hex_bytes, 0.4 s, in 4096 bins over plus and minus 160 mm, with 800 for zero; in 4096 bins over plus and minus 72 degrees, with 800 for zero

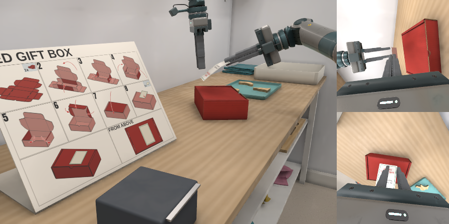R 119 147 1086, 10 99 0, -5 0 100, 27. L 215 131 1068, -89 40 23, 42 91 1, 0. Base. Camera 315, 0 29 96, 100 0 0

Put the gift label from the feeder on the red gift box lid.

800800800800800800C988538F087F83B7F980DFFF800800800
